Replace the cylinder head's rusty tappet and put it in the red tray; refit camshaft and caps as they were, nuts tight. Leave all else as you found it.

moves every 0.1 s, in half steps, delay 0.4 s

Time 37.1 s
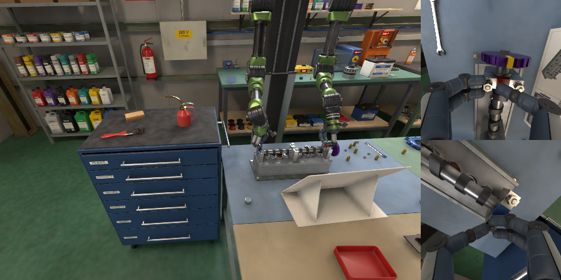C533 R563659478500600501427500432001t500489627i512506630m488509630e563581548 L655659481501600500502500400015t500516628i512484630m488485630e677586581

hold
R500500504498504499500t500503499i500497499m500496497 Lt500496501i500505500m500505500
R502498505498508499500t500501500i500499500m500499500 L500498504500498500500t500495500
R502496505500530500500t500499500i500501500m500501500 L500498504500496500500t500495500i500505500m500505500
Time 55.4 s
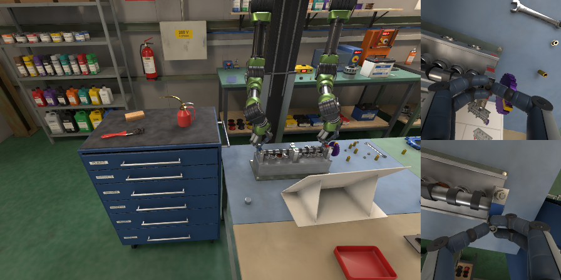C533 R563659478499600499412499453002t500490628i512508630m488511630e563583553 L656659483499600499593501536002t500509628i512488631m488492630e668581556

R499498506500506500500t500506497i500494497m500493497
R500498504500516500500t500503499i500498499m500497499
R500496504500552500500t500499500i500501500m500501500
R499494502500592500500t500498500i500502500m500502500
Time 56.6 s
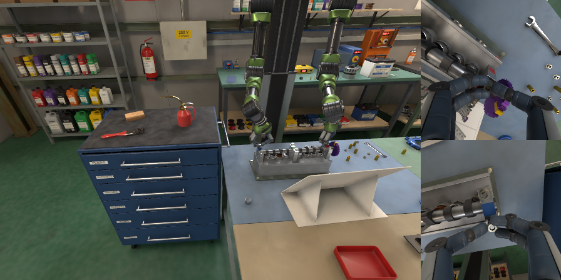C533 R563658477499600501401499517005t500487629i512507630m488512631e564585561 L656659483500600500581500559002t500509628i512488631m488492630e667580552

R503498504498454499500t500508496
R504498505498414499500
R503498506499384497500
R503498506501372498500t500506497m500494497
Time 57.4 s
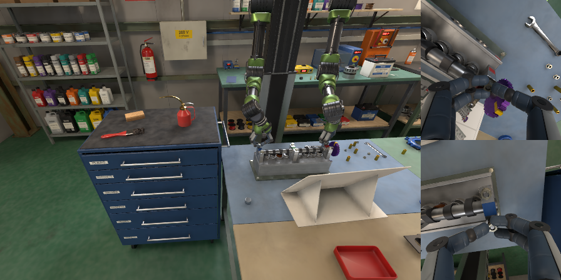C533 R563659478499600500400499494003t500489628i512508630m488512630e564585561 L656659483500600500581500559001t500509628i512489631m488492630e667580552

hold
hold
R500502504500500500500
hold
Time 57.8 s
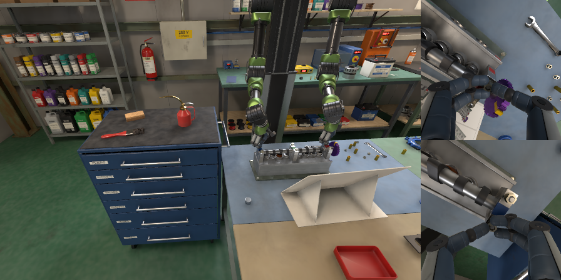C533 R563659478500600500425500434003t500489628i512508630m488512630e563582550 L656659483500600500581500559001t500509628i512488631m488492630e667580552

hold
R502500505500506500500t500505497i500495498m500494497 L499498502500504500500t500493496i500505498m500504498
R502500505500516500500t500502499i500498499m500498499 L501498503500516500500t500498498i500502499m500501499
R503498504498556499500t500499500i500501500m500501500 L500496500500556500500t500501500i500499500m500499500
R503496504497598501500t500498500i500502500m500502500 L500494500500598500500t500502500i500498500m500498500
R502496501499632502500t500496500i500504500m500503500 L501494498498630499500t500503500i500496500m500496500
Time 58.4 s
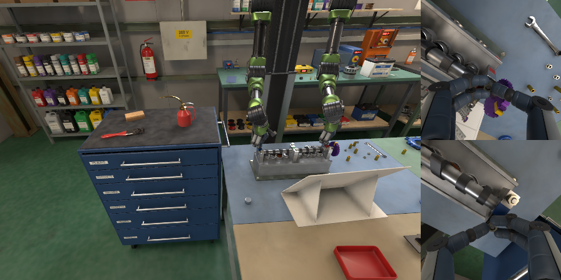C533 R563659478500600500427500432003t500489628i512508630m488512630e563581549 L656659483500600500581500559001t500509628i512488631m488492630e667580552

R500496500500644500500t500496500i500504500m500504500 L501494498498644499500t500504500i500496500m500495500
R499496497498648499500t500497500i500504500m500502500 L499494497498648499500t500505500i500496499m500494500
R499496497496648498500t500499500 L498498499498648499500t500505500i500499499
R500496496496648500500i500502500 L498500499498648499500m500497501
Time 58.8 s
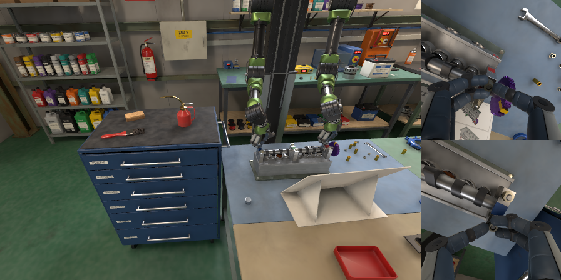C533 R563658478500600500412500453006t500488629i512509630m488513631e563583553 L656659483499600500593501536005t500511629i512487631m488491630e668581556

R500498496496646500500t500503501i500497501m500496500 L499500497497646501500t500496501i500505500m500504501
R498498495496636500500t500504501i500496501m500495500 L500500496497636501500t500496500
R499498493496624500500t500504501m500495500 L500500496496624500500t500496500i500505500m500505500
R499498493496598500500t500499500i500495500m500495500 L499502497495598502500t500495500i500501500m500505500
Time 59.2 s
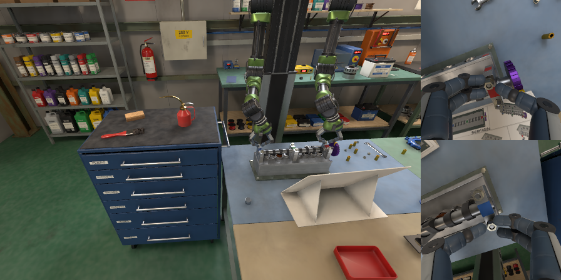C533 R563658478499600502406498535013t500484629i512513630m488516631e565585566 L656658482499600501588501453015t500516629i512483631m488486630e672585569

R499500497i500495500m500495500 L500502500t500495500m500501500
R500498500496522500500t500502499i500499499m500499499 L502502501497520501500t500495500
R501498498496500500500t500505498i500499498m500498498 L503502499499498502500t500499500i500501500m500501499
R502498496497478501500t500507496i500498497m500497497 L503502499500476500500t500499498i500503499m500503498
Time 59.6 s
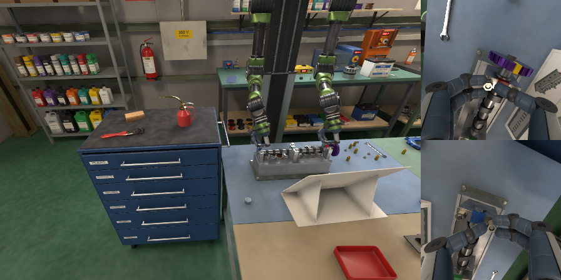C533 R562659477499600502460498592007t500487630i512510631m488512631e568586576 L655658481500600502525502403009t500513629i512486631m488488631e676586578

R504496497500444500500t500505498 L504502500500442500500t500497497i500504498m500506497
R505496498500412500500i500497499m500496498 L504500500500410500500t500495496i500506498m500507497
R506494501500390500500m500495498 L506500501500386500500i500505498
R505494503498380499500t500504498i500497499 L506498501500376500500
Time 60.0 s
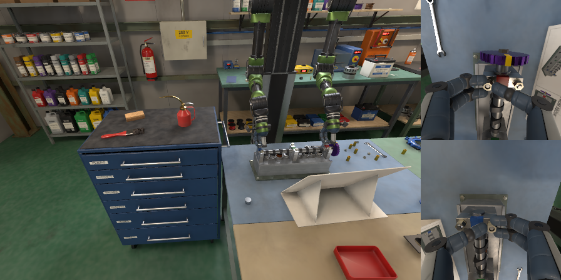C533 R562659477500600501483499599005t500487629i512508630m488511631e568586578 L655658481500600500502500400005t500509630i512486631m488489631e677586581

R506496506499376497500m500494497 L507498504498372499500
R506496506499376497500t500505497i500496498 L506498506498372499500
R505496507501376498500 L505498507498372499500m500504498
R504496509501376498500m500494496 L502498508501372498500
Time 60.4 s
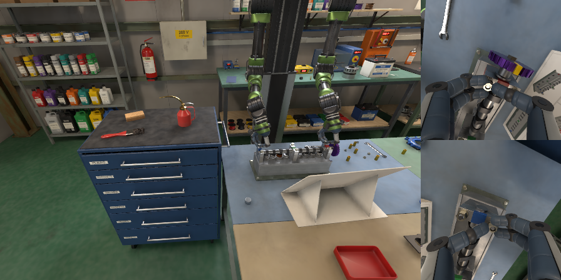C533 R562659477499600501444499583003t500489629i512508630m488511631e567586575 L655658481500600501544501410004t500509628i512487630m488490630e675586577

R502498508500376500500 L502500508503372499500
R502498510501386498500 L501500507503382499500
R501496507503412499500 L499498506503408499500
R499494506503442499500 L500496504501440498500
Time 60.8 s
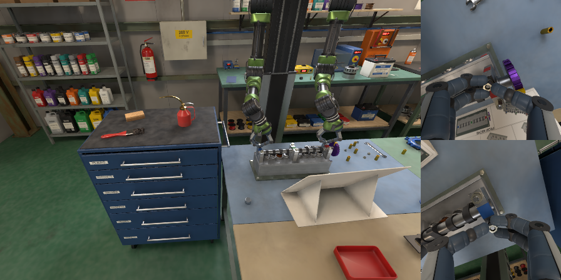C533 R563659477500600500403500523003t500489629i512508630m488511631e565585564 L656658482499600499593501464002t500508628i512487630m488492630e671584567

R499490506502472501500 L498492504
R499486506 L498486504500488500500
R500482504 L498480504
R500478504 L500478504
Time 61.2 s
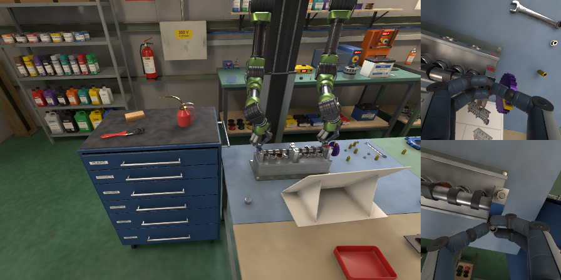C533 R563659478500600500410500457002t500490628i512508630m488511631e563583553 L656658482500600500595500532002t500509628i512487630m488492630e668581557

R500478504 L501478503
R501482503t500502500i500499500m500496498 L502482501
R502488501
hold
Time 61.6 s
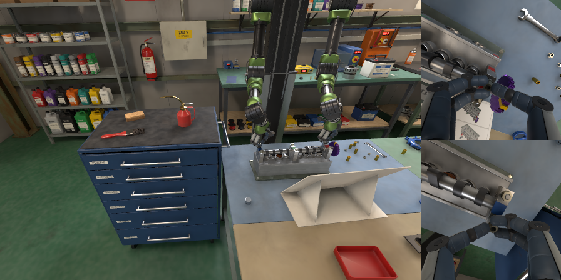C533 R563657478500600500416501446002t500490628i512507630m488511631e563582552 L656657483500600500590500544002t500508628i512488630m488492630e668581555

hold
Rt500503498i500497498m500495497
hold
R501496503500504500500t500505497m500494497 L500496504500504500500
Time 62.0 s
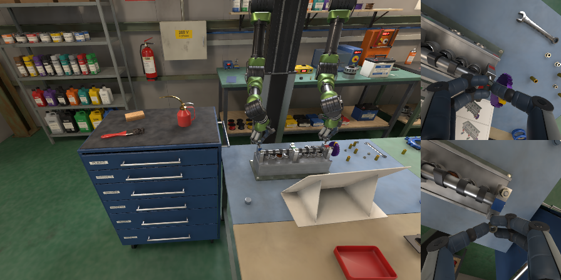C533 R563654479500600500416500446003t500489629i512507630m488511631e563582553 L656654483500600500590500544002t500508628i512488630m488492630e668581555

R501488503500518500500 L501488503500518500500
R501482507500536500500 L496480507500536500500
R506478523499562502500 L481478524500562500500
R511482542499584502500t500502499i500498499m500495497 L464482546500582500500
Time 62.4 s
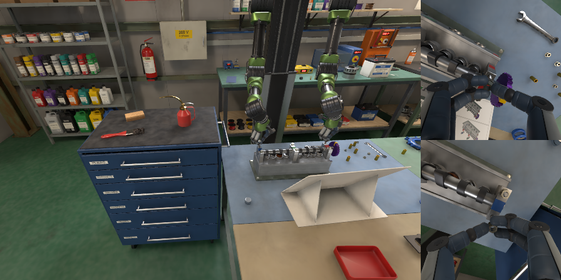C533 R563654478500600500416500446003t500489629i512507630m488511631e563582553 L656654483500600500590500544002t500508628i512488630m488492630e668581555

R518490564498596499500 L447490565500594500500
R519496574498600499500 L440498574500598500500
R521502579498600499500 L436504577497598501500
R521508575500600500500 L436510577499598502500
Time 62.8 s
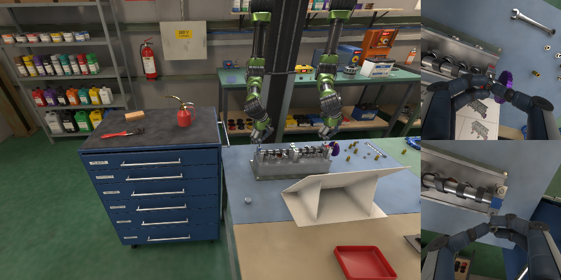C533 R563651479500600501407500463002t500490629i512507630m488511631e563584557 L655651483500600500596500527002t500508628i512488630m488492630e668582559

R519516569500600500500 L441522573499594502500
R518530569500594500500t500504498m500494497 L444538570500586500500
R516554572497580501500 L450562568499570502500
R516578577497564501500 L455584567499556502500
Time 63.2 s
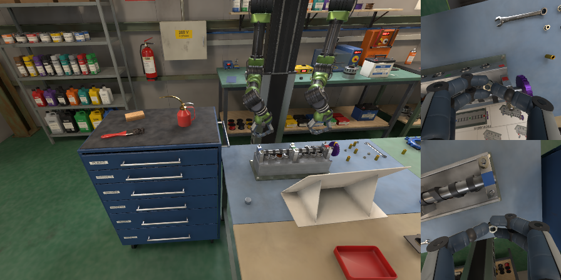C533 R566650490500600500402500520003t500489629i512507630m488511631e568586578 L645650495500600500595500470002t500508628i512488630m488492630e672585574

R513598573497552501500 L461600563501546503500
R511608567499546502500 L467608557501542503500
R509614559499544502500 L469612554501540503500
R508616557499544502500 L471614555499538502500
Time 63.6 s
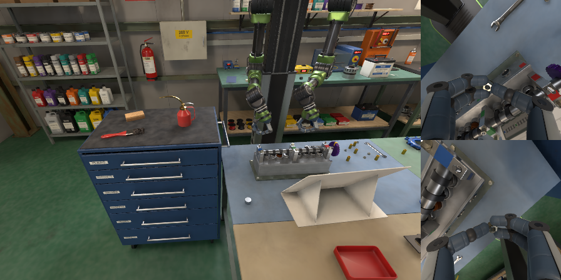C533 R569655502500600501428499569002t500489629i512507630m488511631e571584598 L635656507501600500568499426002t500508627i512488630m488492630e678586585

R508616557498544499500 L471614555499538502500
R507608554498540499500 L473606551499536502500
R507588542498530499500 L480584537501526503500
R505564525499518502500 L488560523501516503500
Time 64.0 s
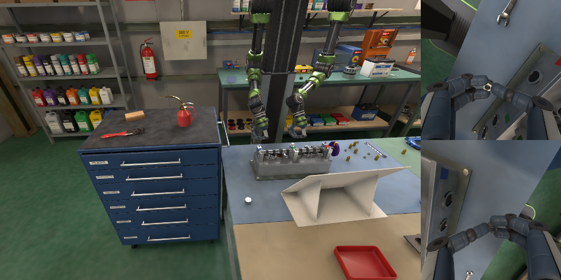C533 R571673514500600501452499588002t500489629i512507630m488511631e571582607 L628674517501600500545500411001t500508627i512488630m488492630e680586587

R502538513 L495536509
R501522503t500503498m500496497 L500522504
Rt500501500i500499500m500499500 L502510501500500500500t500501500i500500499m500499500
Rt500499500i500501500m500501500 Lt500507501i500496500m500493500
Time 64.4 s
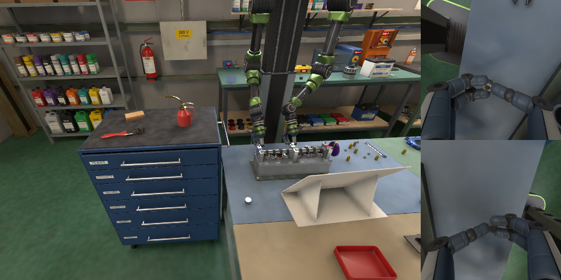C533 R572692523501600501474500597002t500489629i512507630m488511631e568582607 L624692526501600500525500403001t500508627i512488630m488492630e676586584

Rt500497500i500503500m500503500 L500500500t500511502i500494501m500490501
Rt500496500i500504500m500504500 Lt500511502i500494501m500490501
Rt500494500i500508500m500505500 Lt500506501i500496501
Rt500494500i500509500m500506499 Lm500498500
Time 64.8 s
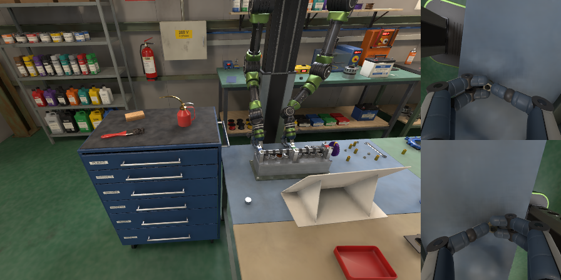C533 R573698524500600500478500598003t500489629i512507630m488511631e567583604 L623698527500600500522500402002t500508628i512487630m488492630e673586582

Rm500504499
hold
hold
hold
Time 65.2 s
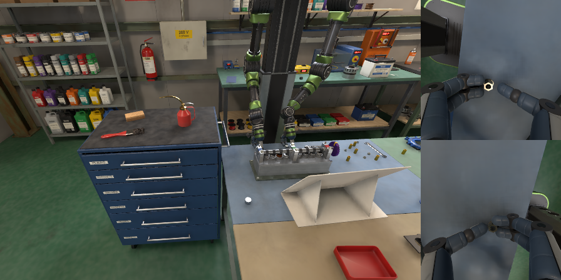C533 R573698524500600500478500597011t500485629i512511630m488515631e567583604 L623698527500600500522500402021t500519629i512482630m488482631e673586582

Rt500499500
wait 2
R499490502 L502490501
R500478500t500503500i500498500m500497500 L502478501t500498500i500503500m500502500
R504458497500496500500t500501500i500499500m500499500 L504460497500496500500t500498499i500502499m500502499
R509440491498490499500t500502500i500498500m500497500 L506442492500490500500t500496498i500503499m500503499
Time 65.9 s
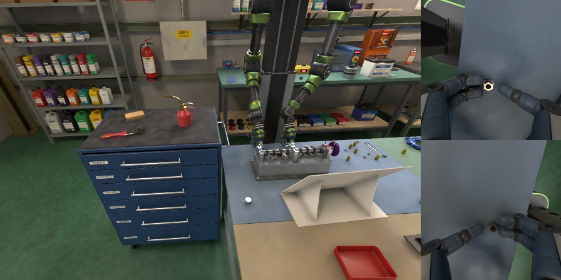C533 R573698524500600500478500597021t500480629i512518630m488519630e567583604 L623698527500600500522500402021t500520629i512481631m488482631e673586582

R517420477498474499500 L514422478500474500500t500499500i500501500m500501500
R526408464500458500500 L523408462500458500500t500497499i500502499m500502499
R534398450500446500500t500502500i500499500 L528400452500448500500t500500501i500501500m500501500
R536396446500442500500t500499500i500500501 L530396448500444500500m500500501
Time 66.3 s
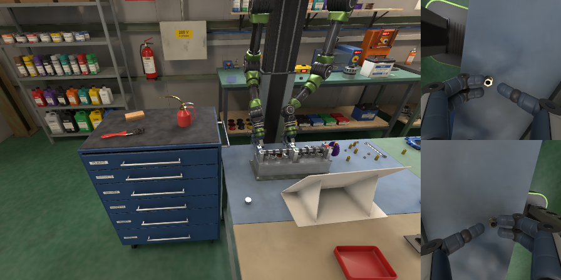C533 R573693524500600500476500597018t500482629i512517630m488517630e567582606 L623693526500600500523500403018t500518629i512483630m488483630e675586583

R534394446500442500500t500500501 L530396448501444498500t500501501i500500501
R534396446501442498500 L533396447501442498500
R537400443501442498500 L535400444501440498500
R543408437501440498500 L539408437499440497500
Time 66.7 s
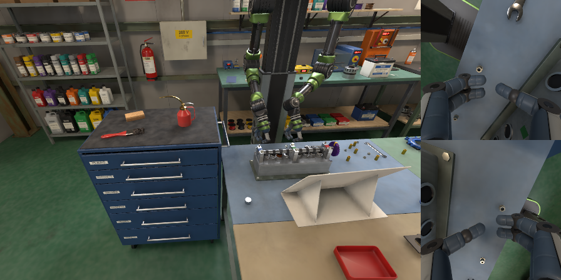C533 R577678518499600500454500589016t500483629i512516630m488516630e567581610 L627678520499600500546500411015t500516629i512484630m488485630e679586586

R551428425500440500500 L545426424499440497500
R558450413500442500500 L552448412501440498500
R565474405503444499500 L557472403500442500500
R567488400503448499500 L561490399500446500500
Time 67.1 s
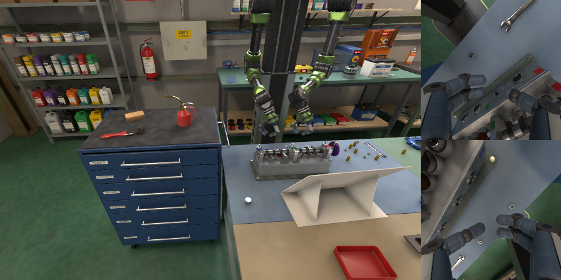C533 R583660508500600500426500567016t500483630i512517631m488516630e567583605 L632660511499600500573501432016t500517629i512484631m488484631e678586585

R569498401501450498500 L564500398499448497500
R569500401500450500500 L564502398499448497500
R568502403500450500500 L563500400499448497500
R566502406498452499500 L560502405498452499500
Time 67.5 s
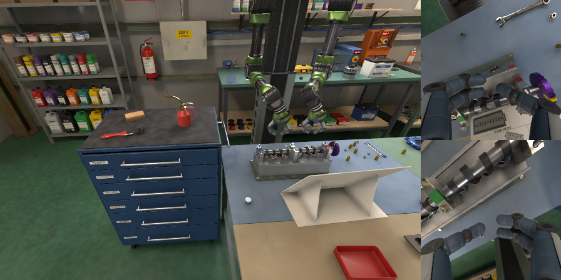C533 R593652493499600500407500538016t500483630i512517631m488516630e567586588 L641652495499600500592501462016t500517629i512484631m488484631e672586576

R549508431499464497500 L544508431500464500500
R528512461499480497500 L525514461500480500500
R511510488500492500500 L510512490
L502504501498498499500
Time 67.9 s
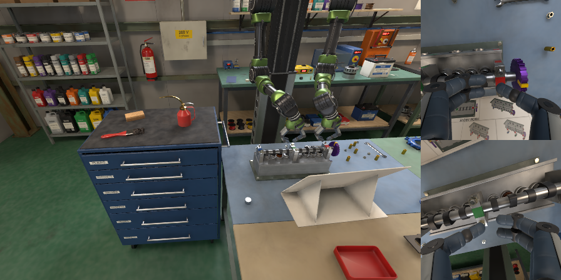C533 R605652475499600500400499508016t500483630i512517631m488516630e571585564 L652652477500600500600500492016t500517629i512484631m488484631e667582560

L500498504
hold
hold
hold
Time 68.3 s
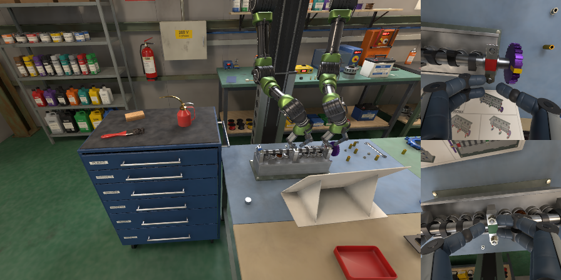C533 R610654467500600500400500495016t500483630i512517631m488516630e574582550 L657655470499600501600501505016t500517629i512484631m488484631e666578549

R500500500
hold
hold
R499500502
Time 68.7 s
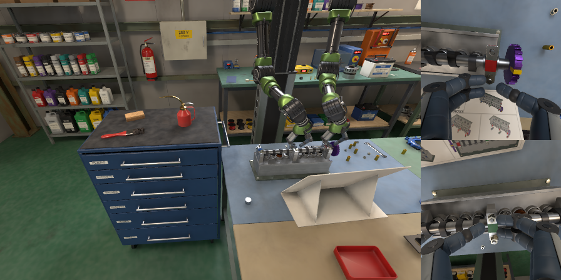C533 R610654468500600500400500495016t500483630i512517631m488516630e574582550 L656654470500600500600500505016t500517629i512484631m488484631e666578549

R499500502
hold
hold
R501508503 L502508501
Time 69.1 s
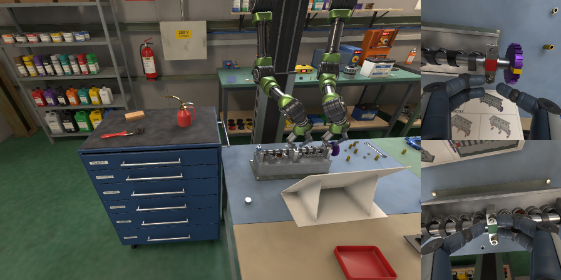C533 R610654468500600500400500496016t500483630i512517631m488516630e574582550 L656654470500600500600500505016t500517629i512484631m488484631e666578549

R501516503 L501518503
R501524503 L501526503
R501524503t500505500i500495500m500496501 L499524502t500496500i500504500m500505499
R501516503501496498500 L499516502500498500500t500495500i500505500m500506499
Rt500505500i500494500m500495500 L500508500500496500500i500505500
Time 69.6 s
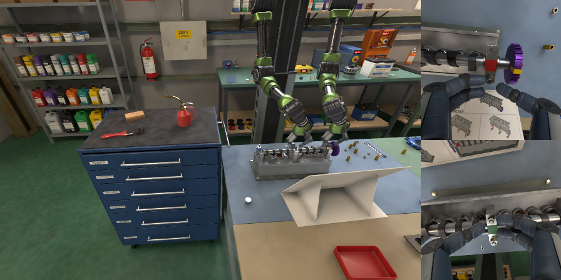C533 R610655467500600500400500496016t500483630i512517631m488516630e574581550 L656655470500600500600500505016t500517629i512484631m488484631e666578549

R500500500498494499500t500505500i500494500m500494500 L501500503500494500500t500495500i500505500m500505500
R499498502500494500500t500501500i500494500m500494500 L501498503500494500500t500500501i500505500m500505500
R501498503500494500500i500494500m500495500 L503498504500494500500t500501500i500505500
R501498503500486500500t500503498i500498498m500499498 L503498504500488500500i500506499m500499500
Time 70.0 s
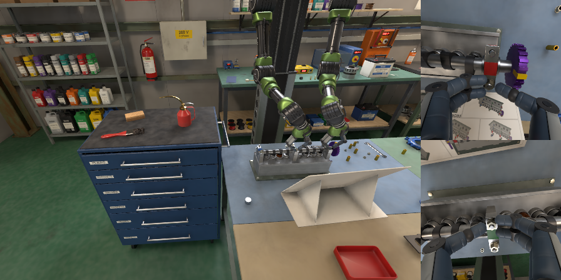C533 R610659468500600500400500495010t500486630i512514631m488513631e575581549 L656659470500600500600500505010t500514629i512487631m488487631e665577548

R502498505500450500500t500507496i500496497m500497497 L504498505500450500500t500496498i500502498m500501499
R502496508499408502500t500511494i500494495m500494496 L503498506500408500500t500492496i500504496m500504497
R502496510499378502500t500511493i500492495m500493496 L503498506500378500500t500489494i500506495m500508496
R500496509500366500500 L501496507500366500500m500509495
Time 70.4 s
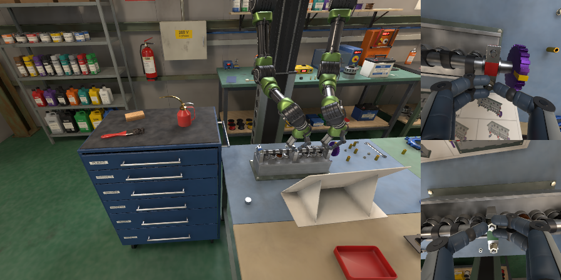C533 R610659468500600500400500492004t500488630i512509632m488509632e575581548 L656659470500600500600500508004t500512630i512490631m488491631e665577547

R498498508503364499500 L499498506500362500500i500507496
R496498507503372499500 L497498505503370499500t500494497i500506497m500507497
R496498507503414499500t500506496i500494496m500497497 L498498504503412499500t500498499i500502499m500502499
R497498505502468501500t500499499i500501498m500503499 L500496504502466501500t500501500i500499500m500499500
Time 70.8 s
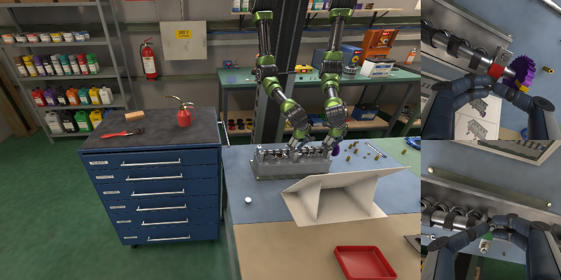C533 R610659468499600499413499450002t500489629i512510632m488508630e577578541 L656659470499600500587501549003t500510629i512491631m488490631e665574540

R498496504500540500500t500494501i500505499m500507500 L501496503500538500500t500502500i500498500m500497500
R499494502500596500500t500492501i500505499m500507500 L502494501500594500500t500503500i500496500m500496500
R500494500498632499500i500505499m500506500 L502494501500632500500t500504500i500495500m500495500
R503494499500646500500m500503500 L502494501500644500500t500505500i500494500m500496500
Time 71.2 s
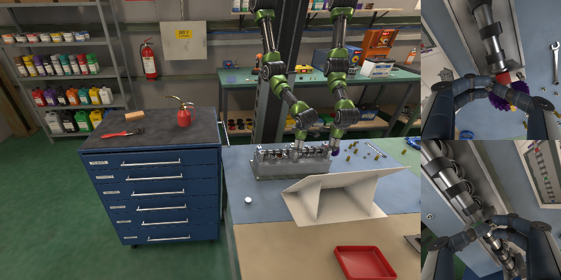C533 R609659468500600499470500405002t500490629i512511632m488509631e582571530 L656659471500600500531500595003t500510629i512491631m488491631e667569533

R504496497499648497500t500499500i500501500m500501500 L502496501501646498500i500496500m500497500
R505496496499650497500 L503498499499646497500t500502500
R505498496499650497500t500501500 L504498497498646499500
R503498495498648499500t500504500i500496500m500496500 L501498498498646499500t500496500i500505500m500504500
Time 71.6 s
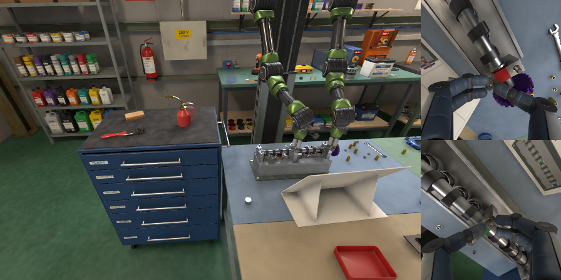C533 R609659468499600500436499424015t500483629i512516631m488515630e579575535 L656659470499600499565501576009t500514629i512488631m488487631e665571536

R503498495496640498500t500505500i500495500 L501500498498638499500t500495500m500505500
R503498495496632498500t500505500i500495500m500495500 L499502497496630498500i500505500m500505500
R505498496495600497500t500499500i500495500m500495500 L499504497496598500500t500495500i500505500m500505500
R502500496t500499500i500495500m500495500 L498504499t500495501i500501500m500505500
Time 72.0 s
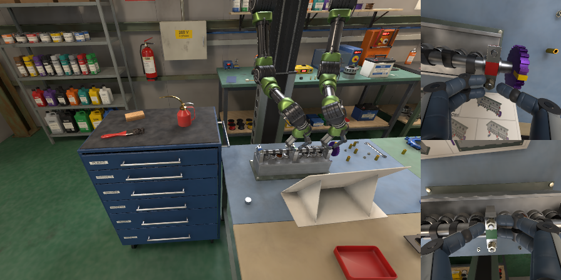C533 R609659468499600501400499500017t500482629i512517631m488516630e574581549 L656659470499600501600501499016t500517629i512484631m488484631e666578549

R501500498496516498500i500495500m500495500 L500502500497516501500m500500499
R502498496498498499500i500495500m500495500 L500500500499496502500t500500499i500502499m500501499
R503496499498468499500i500499500m500495500 L502500501499466502500t500497497i500505498m500504498
R504496500497430501500t500502499i500498499m500498499 L503498504499428502500t500494494i500508496m500507496
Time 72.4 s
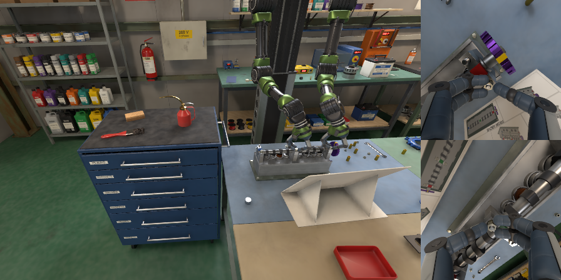C533 R609659467499600502424498565008t500486630i512512631m488512630e574584560 L657659469501600501575500434007t500513629i512488631m488488631e670583561

R504496500498394499500t500506497i500496497m500496497 L503498504500392500500i500507497m500507497
R505496503500370500500t500509494i500493495m500495495 L504498505500370500500t500494496i500505497
R504496505501360498500t500509495i500492495m500494496 L503498506500360500500i500506497
R503494506501354498500i500491495 L502498508500356500500t500493496m500508496
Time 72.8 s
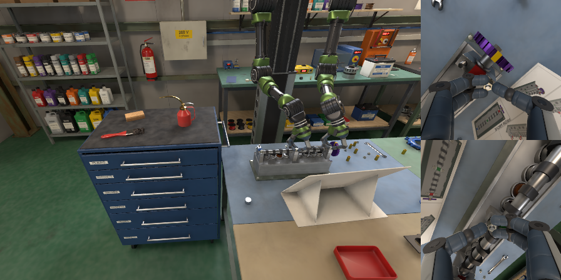C533 R609659467500600501431499573006t500485630i512508631m488508631e573584560 L656659469500600500569500427004t500510629i512489631m488489631e670583562

R502494508501354498500 L501498507500354500500i500507496
R502496510501354498500 L501498507503354499500
R500496509501354498500 L499498506503354499500
R499498506503356499500 L497500505502354501500
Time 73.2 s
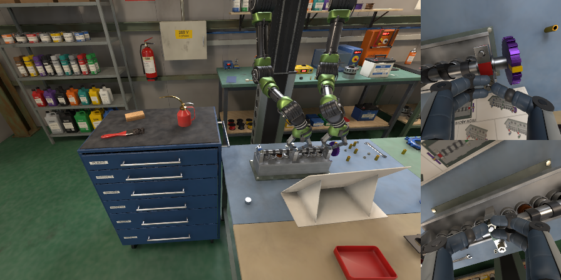C533 R610659468499600500401499512002t500488628i512508631m488507630e574582552 L657659470499600500599501488002t500509628i512490631m488490631e666579551

R497500505504374500500 L496500503502372501500
R497500505504418500500 L496500503502416501500
L499500502
Rt500505497i500492495
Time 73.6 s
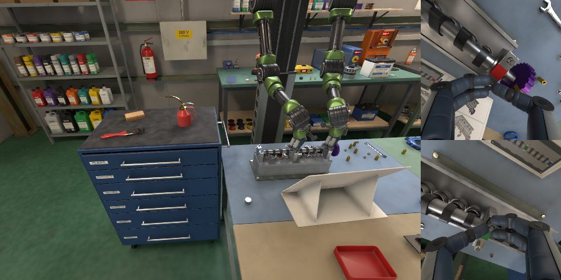C533 R610659468499600498420499440002t500489628i512508631m488507630e578576537 L656659470500600499580501560002t500509628i512491630m488490631e665572538

R497500505500498500500t500506497i500491495m500493496
hold
hold
hold
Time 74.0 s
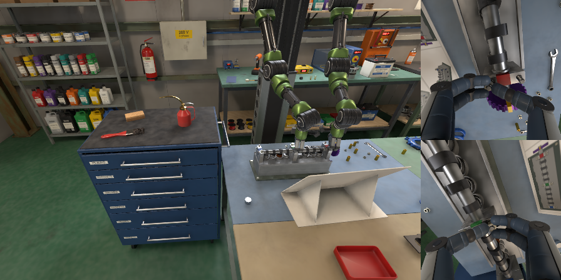C533 R609659468500600500474500403002t500489628i512508631m488507630e583570528 L656659471500600500526500597002t500509628i512491630m488490631e667569532

R499500506500506500500t500504498i500494497m500496498 L501500503500504500500t500495498i500504498m500505498
R501498507499518502500t500501500i500499500m500499500 L501500503500514500500t500499500i500501500m500501500
R502496505499558502500t500499500i500501500m500501500 L502498501500554500500t500501500i500499500m500499500
R501496503500600500500t500497500i500503500m500502500 L503496499499598502500t500503500i500497500m500497500
